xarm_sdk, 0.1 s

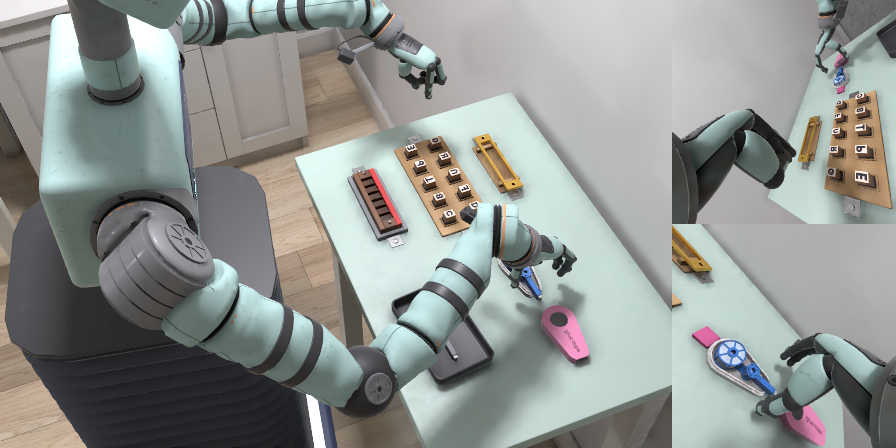R 578 -97 847, 0 0 -100, 98 20 0, 63, tips 13 1 105, 18 77 106, 3 77 105. L 484 255 934, 21 -15 -97, -79 56 -26, 0, tips 18 -37 67, 15 -39 104, 6 -36 63. Base. Camera 206 -812 1959, 5 62 -78, 98 -16 -6
right.set_servo_cartesian([578.2, -97.1, 846.9, -179.8, -0.1, 101.5])
right.set_gripper_position(662)
right.move_thumb(12.6, 1.3, 104.8)
right.move_index(18.2, 76.5, 105.6)
right.move_middle(3.1, 76.7, 105.4)
left.set_servo_cartesian([484.0, 255.2, 933.6, -164.9, 0.2, -125.3])
left.set_gripper_position(0)
left.move_thumb(17.6, -37.3, 67.2)
left.move_index(14.9, -38.8, 104.2)
left.move_middle(5.6, -36.5, 62.9)
base.move(0.0, 0.0, 0.0)

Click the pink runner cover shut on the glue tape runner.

right.set_servo_cartesian([589.5, -143.9, 847.3, -179.7, -0.1, 100.5])
right.set_gripper_position(663)
right.move_thumb(12.7, 1.4, 104.8)
right.move_index(18.2, 76.8, 105.6)
right.move_middle(3.1, 76.9, 105.4)
left.set_servo_cartesian([484.2, 254.9, 933.8, -164.9, 0.2, -125.3])
left.move_thumb(17.6, -37.4, 67.1)
left.move_index(14.4, -39.7, 104.7)
left.move_middle(5.7, -36.5, 62.9)
